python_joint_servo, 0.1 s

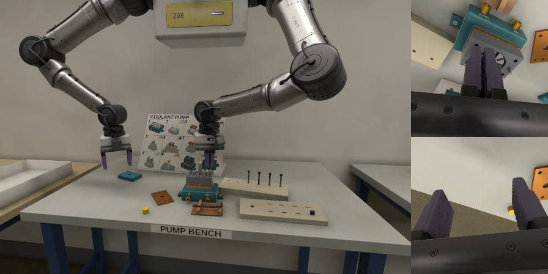R joints 18 62 -98 118 12 -56 52, 119 -301 990, 0 0 -100, -57 82 0, 72. L joints 42 15 -125 112 27 -77 -44, 121 33 1005, 0 0 -100, 24 -97 0, 3. Torso joints 708. Base. Camera 817 111 1240, -97 -13 -21, -13 99 -1
right.servo_j([0.311, 1.085, -1.716, 2.062, 0.216, -0.971, 0.910])
right.gripper.move(0.072)
left.servo_j([0.732, 0.254, -2.188, 1.957, 0.463, -1.344, -0.770])
left.gripper.move(0.003)
torso.move(0.708)
base.move(0.000, 0.000, 0.000)

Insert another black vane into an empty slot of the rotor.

left.servo_j([0.739, 0.152, -2.215, 1.874, 0.507, -1.319, -0.890])
left.gripper.move(0.000)
